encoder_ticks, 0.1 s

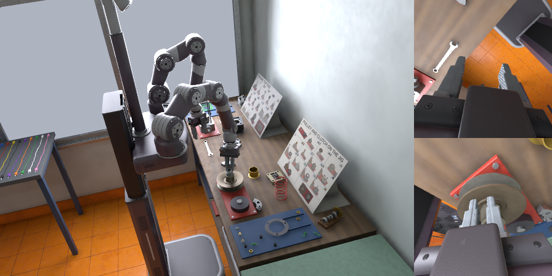R joints -38 60 33 71 -12 32 -11, 343 2 84, -15 -26 -95, 87 -50 0, 15. L joints 0 21 38 137 -1 -16 -60, 236 189 219, 1 0 -100, -87 -50 0, 57. Torso joints 870. Base. Camera 31 -1407 1188, 13 84 -53, 97 -22 -11
1615,2731,2427,2854,1917,2417,1920,15,2051,2291,2476,3602,2039,1865,1369,57,870,0,0,2048

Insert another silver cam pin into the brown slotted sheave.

1612,2742,2418,2843,1916,2438,1922,15,2050,2291,2477,3602,2038,1865,1370,57,870,0,0,2048
